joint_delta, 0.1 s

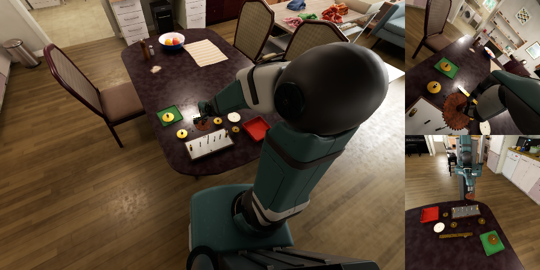R joints -15 7 136 -2 0, 481 126 273, 3 1 -100, 97 25 3, 3, tips 15 34 124, 17 58 125, 6 45 63. Torso joints 675. Base. Camera 9 168 863, 54 -4 -84, -8 -100 0

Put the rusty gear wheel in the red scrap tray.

R538455457588498497t503516495i502485494m500500500 B500500500
